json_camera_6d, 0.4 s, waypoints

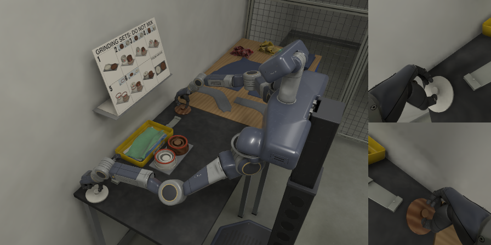R -10 -111 1928, 0 78 63, -87 -31 39, 39, tips 15 20 124, 23 74 125, 6 74 125, -10 40 66, -21 39 60. L -408 300 1410, -1 78 63, 87 32 -38, 33, tips 15 -23 123, 23 -71 125, 6 -73 124, -10 -40 64, -22 -39 58. Base. Camera 1170, 1 -78 -63
{"right": {"position": [-0.010, -0.111, 1.928], "rotation": [-0.499, 0.542, -0.676, -0.867, -0.314, 0.387], "gripper": 0.039, "thumb": [0.015, 0.020, 0.124], "index": [0.023, 0.074, 0.125], "middle": [0.006, 0.074, 0.125], "ring": [-0.010, 0.040, 0.066], "little": [-0.021, 0.039, 0.060]}, "left": {"position": [-0.408, 0.300, 1.410], "rotation": [0.496, -0.540, 0.680, 0.868, 0.318, -0.381], "gripper": 0.033, "thumb": [0.015, -0.023, 0.123], "index": [0.023, -0.071, 0.125], "middle": [0.006, -0.073, 0.124], "ring": [-0.010, -0.040, 0.064], "little": [-0.022, -0.039, 0.058]}, "base": [0.000, 0.000, 0.000]}

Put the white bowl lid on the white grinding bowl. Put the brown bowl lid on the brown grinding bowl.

{"right": {"position": [-0.011, -0.097, 1.940], "rotation": [-0.499, 0.543, -0.676, -0.867, -0.314, 0.387], "gripper": 0.042, "thumb": [0.015, 0.018, 0.124], "index": [0.023, 0.075, 0.125], "middle": [0.006, 0.076, 0.125], "ring": [-0.010, 0.040, 0.067], "little": [-0.021, 0.039, 0.060]}, "left": {"position": [-0.408, 0.316, 1.423], "rotation": [0.496, -0.540, 0.680, 0.868, 0.318, -0.381], "gripper": 0.042, "thumb": [0.015, -0.018, 0.124], "index": [0.024, -0.076, 0.125], "middle": [0.006, -0.075, 0.125], "ring": [-0.010, -0.040, 0.066], "little": [-0.021, -0.039, 0.060]}, "base": [0.000, 0.000, 0.000]}
